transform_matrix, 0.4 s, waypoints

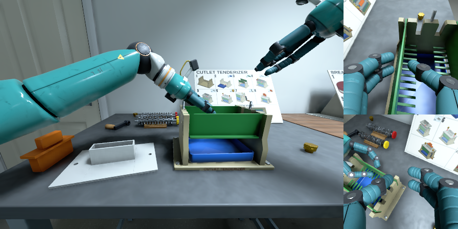R 501 -267 231, 66 38 -65, 50 -87 -1, 22, tips 0 -20 146, 12 19 147, -12 19 146. L 529 -137 111, 7 -81 -58, -100 -3 -7, 20, tips 0 19 145, 12 -18 147, -12 -18 147. Base. Head -4 15. Camera 201 -6 186, 97 -6 -25, -6 -100 0
right matrix: 0.569 0.497 0.656 0.501 0.319 -0.868 0.381 -0.267 0.758 -0.008 -0.652 0.231; gripper: 0.022; thumb: 0.000 -0.020 0.146; index: 0.012 0.019 0.147; middle: -0.012 0.019 0.146
left matrix: -0.037 -0.997 0.070 0.529 -0.587 -0.035 -0.808 -0.137 0.808 -0.071 -0.584 0.111; gripper: 0.020; thumb: 0.000 0.019 0.145; index: 0.012 -0.018 0.147; middle: -0.012 -0.018 0.147
base: 0.000 0.000 0.000
head: -0.062 0.255

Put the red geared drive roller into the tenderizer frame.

right matrix: 0.569 0.497 0.655 0.501 0.319 -0.868 0.381 -0.267 0.758 -0.008 -0.652 0.231; gripper: 0.023; thumb: 0.000 -0.021 0.145; index: 0.012 0.019 0.146; middle: -0.012 0.018 0.147
left matrix: -0.037 -0.997 0.070 0.528 -0.587 -0.035 -0.809 -0.125 0.809 -0.071 -0.584 0.131; gripper: 0.022; thumb: 0.000 0.020 0.146; index: 0.012 -0.020 0.147; middle: -0.012 -0.019 0.147
